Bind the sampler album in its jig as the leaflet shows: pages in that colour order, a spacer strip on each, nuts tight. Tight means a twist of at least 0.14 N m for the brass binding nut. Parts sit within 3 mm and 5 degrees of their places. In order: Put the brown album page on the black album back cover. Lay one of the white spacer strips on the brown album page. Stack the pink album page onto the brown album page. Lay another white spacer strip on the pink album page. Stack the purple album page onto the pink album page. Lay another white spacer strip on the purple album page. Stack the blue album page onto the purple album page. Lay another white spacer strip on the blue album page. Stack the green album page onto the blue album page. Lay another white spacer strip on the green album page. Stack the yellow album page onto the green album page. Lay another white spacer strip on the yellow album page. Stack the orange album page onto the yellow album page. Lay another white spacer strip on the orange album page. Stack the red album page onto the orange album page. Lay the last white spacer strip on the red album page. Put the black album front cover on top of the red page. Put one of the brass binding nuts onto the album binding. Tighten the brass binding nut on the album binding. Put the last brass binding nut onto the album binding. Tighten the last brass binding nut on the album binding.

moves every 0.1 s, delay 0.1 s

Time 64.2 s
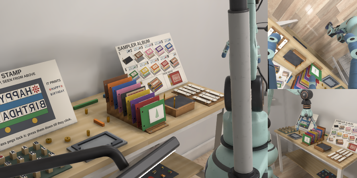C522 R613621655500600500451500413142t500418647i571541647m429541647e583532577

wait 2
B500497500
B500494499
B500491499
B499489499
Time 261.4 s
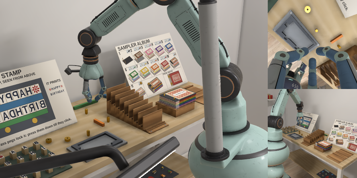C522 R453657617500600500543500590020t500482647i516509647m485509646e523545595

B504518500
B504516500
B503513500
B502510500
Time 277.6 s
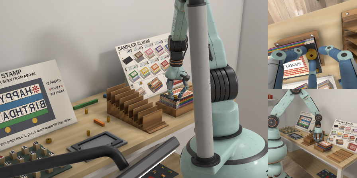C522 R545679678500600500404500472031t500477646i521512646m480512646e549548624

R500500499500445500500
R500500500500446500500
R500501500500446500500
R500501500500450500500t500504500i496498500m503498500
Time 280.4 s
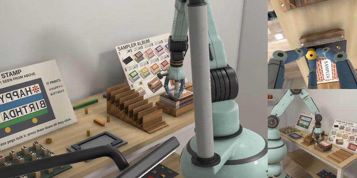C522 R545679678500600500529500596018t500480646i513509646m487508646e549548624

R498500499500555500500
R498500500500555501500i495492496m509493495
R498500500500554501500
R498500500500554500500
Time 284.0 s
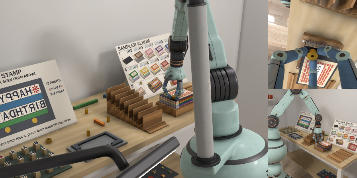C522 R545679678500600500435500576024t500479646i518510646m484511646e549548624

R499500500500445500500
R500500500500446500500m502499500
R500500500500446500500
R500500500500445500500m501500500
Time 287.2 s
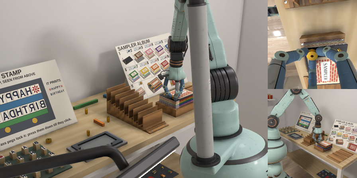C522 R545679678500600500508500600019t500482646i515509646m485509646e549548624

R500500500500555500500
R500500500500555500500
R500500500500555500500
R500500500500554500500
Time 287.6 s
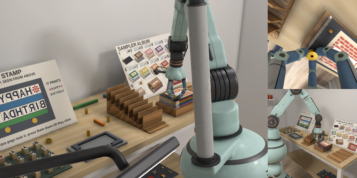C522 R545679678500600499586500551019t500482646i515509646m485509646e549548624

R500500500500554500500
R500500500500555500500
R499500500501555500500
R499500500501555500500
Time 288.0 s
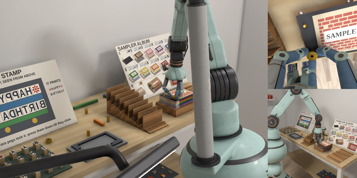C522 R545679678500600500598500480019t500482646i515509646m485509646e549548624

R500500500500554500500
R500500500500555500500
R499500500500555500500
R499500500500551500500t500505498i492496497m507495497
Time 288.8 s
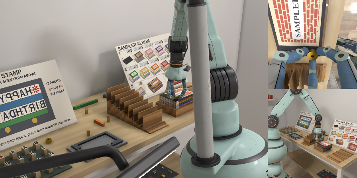C522 R545679678500600500525500403023t500481646i517510647m484510646e549548624

Rt500498500
hold
Ri501501500m499501500
R500500499500496500500t500499501i502501500m498501501
R500500500500477500500t500498501
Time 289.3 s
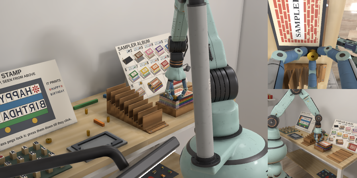C522 R545680678500600500527500404027t500479646i518511647m482511646e549548624

R500500500500457500500m498501500
R500500500500447500500
R500499500500445500500
R500499500500445500500
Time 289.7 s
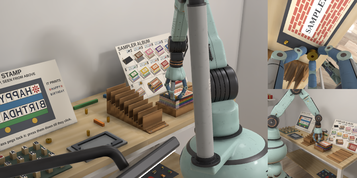C522 R545679678500600500585500448030t500477647i520512647m480512646e549548624

R500500500500445500500
R500500500500446500500
R500500500500446500500
R500500500500446500500
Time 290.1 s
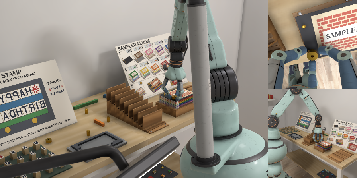C522 R544679678500600500598500518031t500477647i520512647m480512646e549548624

R500500500500445500500
R500500500500445500500
R500500500500446500500
R500500500500445500500
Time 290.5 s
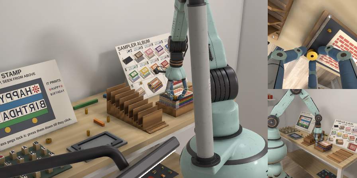C522 R544679678500600500553500585031t500477647i520512647m480512646e549548624

R500500500500445500500
R500500500500445500500
R500500500500446500500
R500500500500445499500
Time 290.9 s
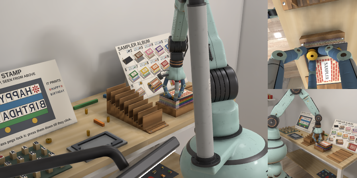C522 R544679678500600500472500596031t500477647i520512647m480512646e549548624

R500500500500446499500
R500500500500446500500
R500500500500445500500
R500500500500445500500
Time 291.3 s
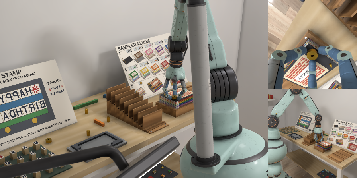C522 R545679678500600500410500543031t500477647i520512647m480512646e549548624

R500500500500446500500
R500500500500445500500
R500500500500445499500
R500499500500445499500
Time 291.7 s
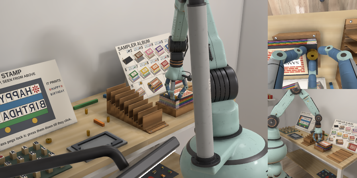C522 R545679678500600500407500463031t500477647i520512647m480512646e549548624

R500499500500445500500
R500500500500446500500
R500500500500449500500t500505500i496497500m504498500
R500500500500468500500
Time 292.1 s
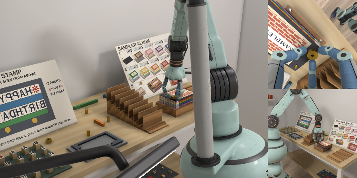C522 R544679678500600499465500406030t500477647i520512647m480512646e549548624

R500500500500489500500t500505500i495497500m504498500
Rt500505500i495498500m504498500
Rt500500499i499500500m504498501
Rt500502499i498499499m500499500
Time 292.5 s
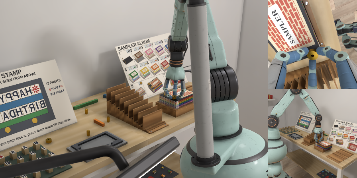C522 R544679678500600499483499401022t500481647i516509648m484510648e549548624

Rt500505498i494496497m504497498
R500500500500504500500t500509497i490494495m508496495
R500500500500523500500t500508497
R500500500500543500500m507496496
R500500500500553500500i490495495m507495496
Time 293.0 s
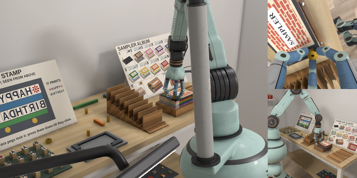C522 R545679678500600499451500413019t500483647i516508647m485509646e549548624

R500500500500555500500t500508497i489495495m508494496
R500500500500554500500t500509496i488494494m509494495
R500500500500554500500t500510496i487494494
R500500500500555500500
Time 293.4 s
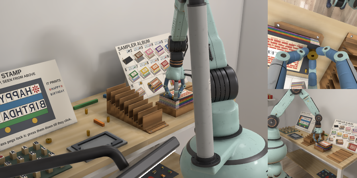C522 R545679678500600499405500467019t500483647i516508647m485509646e549548624

R499500500500555500500m509494495
R499500500500554500500
R500500500500555500500
R500500501500555500500
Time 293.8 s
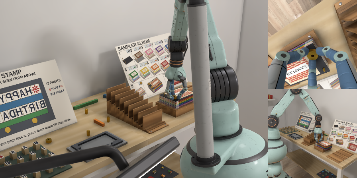C522 R545679678500600499418501557019t500483647i515508647m485509646e549548624

R500500501500555500500
R500500501501555500500
R500500501501555500500
R499500501500554500500
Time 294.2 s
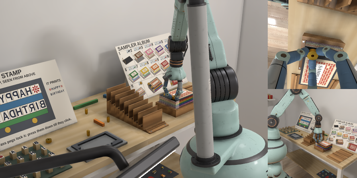C522 R545679678501600500478501598019t500483647i515508647m485509646e549548624

R500500501500554500500
R500500501501554500500
R500500501501554500500
R500500500500554500500
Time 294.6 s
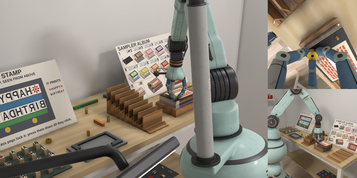C522 R545679678500600500557500582019t500483647i515508647m484509646e549548624

R500500500500554500500
R500500500500555500500
R500500500500555500500
R500500500500555500500
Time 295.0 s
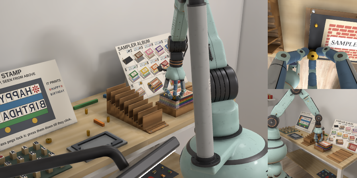C522 R544679678500600499599500513019t500483647i515509647m485509646e549548624

R500500500500555500500
R500500500500555500500
R500500500500555500500
R500500499500555500500
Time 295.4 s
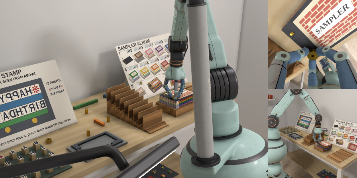C522 R544679678500600499569500427019t500483647i515509647m485509646e549548624

R500500499500551500500t500507497i491495496m508496496
R500500500500531500500t500502499i497498499m503499499
Rt500499500i501501500m499500500
Rt500497500i502502500m497501500
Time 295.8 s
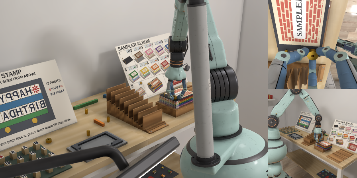C522 R545679678500600500527500404020t500482647i516509647m484510646e549548624

R500501500500500500500t500495500i504503500m495502500
Rt500494500i504503500m495503500
Rt500496499m498501500
Rt500499499i501500499
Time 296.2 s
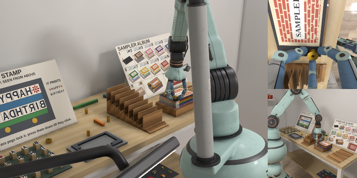C522 R545680678500600500526500404031t500477647i520512647m480512646e549548624

R500499500500496500500
R500499500500477499500
R500500500500456499500
R500500500500447500500
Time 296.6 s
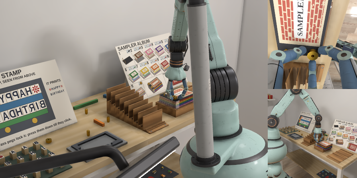C522 R545679678500600500549500413031t500476646i520511646m480512646e548548624

R500500500500445500500
R500500500500445500500
R500500500500446500500
R500500500500445500500
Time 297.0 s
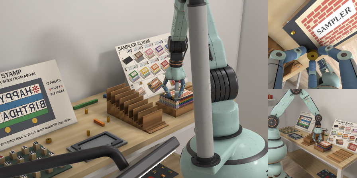C522 R544679678500600500597500478031t500476646i520511646m480512646e549548624

R500500500500445500500
R500500500500445500500
R500500500500445500500
R500500500500445500500
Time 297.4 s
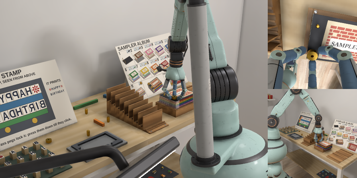C522 R544679678500600500582500557031t500476646i520511646m480512646e549548624

R500500500500445500500
R500500500500446500500
R500500500500445500500
R500500500500446499500
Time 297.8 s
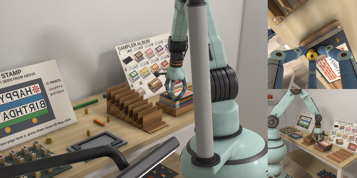C522 R544679678500600500512500599031t500476646i520511646m480512646e549548624

R500500500500446499500
R500499500500446500500
R501499500499446500500
R500500500500445500500
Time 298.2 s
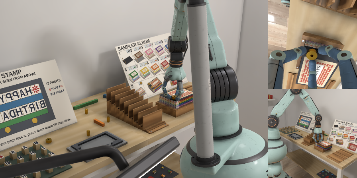C522 R544679678500600500435500576031t500476646i520511646m480512646e549548624

R500501500500445500500
R500500500500445500500
R500500500500446500500
R500500500500446500500
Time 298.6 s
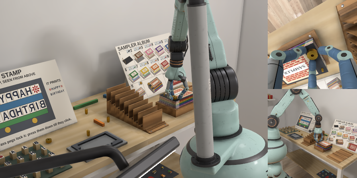C522 R545679678500600499400500492031t500476646i520511646m480512646e549548624

R500500500500445499500
R500500500501445500500
R500499500500446500500
R500499500500445500500
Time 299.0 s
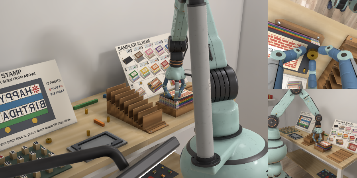C522 R545679678500600500431500427031t500476646i520511646m480512646e549548624

R500500500500449500500t500504500i496498500m504498500
R500500500500468500500
Rt500504500m504498500
R500500500500498500500t500504500i496498500m504498500
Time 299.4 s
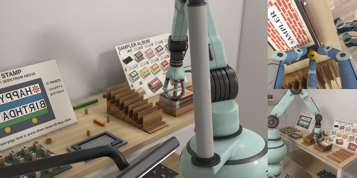C522 R544679678500600499484499401024t500480646i518510646m483510646e549548624

Rt500504500i501500500m504497500
Rt500504501i501500500m499500500
Rt500501499i496498498m504498498
R500501500500504500500t500504497i490495496m508495496
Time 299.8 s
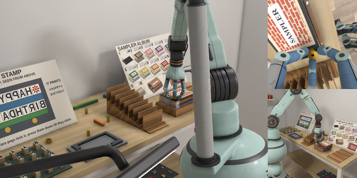C522 R544679678500600499485499401022t500483647i518510647m484510647e549548624

R500501500500524500500t500503498i492496497m507496497
R500500500500544500500t500504498i493496497m507495496
R500500500500553500500t500505498i492496497m508495496
R500500500500555500500t500506497i490496496m509494495
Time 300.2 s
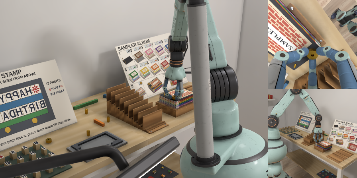C522 R544679678500600500427500432020t500482646i516508646m485509646e549548624

R500500500500554500500t500507497i489495495m510494495
R500500500500554500500m510493495
R500500500500555500500
R500500500500555500500
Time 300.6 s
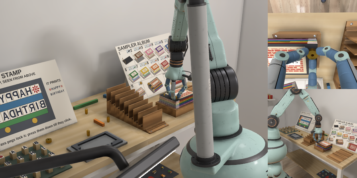C522 R545679678500600500400500498019t500482646i516508646m485509646e549548624

R500500500500555500500
R500500500500554500500
R500500500500555500500
R500500500500555500500
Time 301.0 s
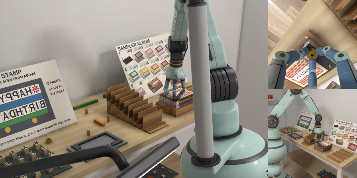C522 R545679678500600500431500573019t500482646i516508646m485509646e549548624

R500500500500555500500
R500500500500554501500
R500500500500554501500
R500500500500555500500
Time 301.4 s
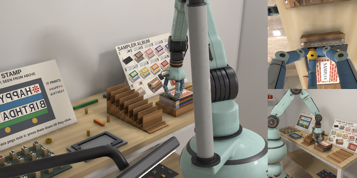C522 R545679678500600500508500600019t500482646i516508646m485509646e549548624

R499500500500555500500
R499500500500555500500
R500500500500555500500
R500500500500555500500
